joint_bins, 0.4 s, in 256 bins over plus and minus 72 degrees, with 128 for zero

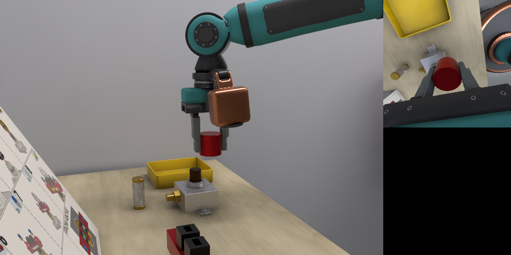R joints 50 -12 114 0 78 -113, 364 -355 117, 0 0 -100, -89 45 0, 46. Camera 873 197 301, -63 -75 -19, -77 64 -2

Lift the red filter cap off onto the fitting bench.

134 126 133 128 126 201 84
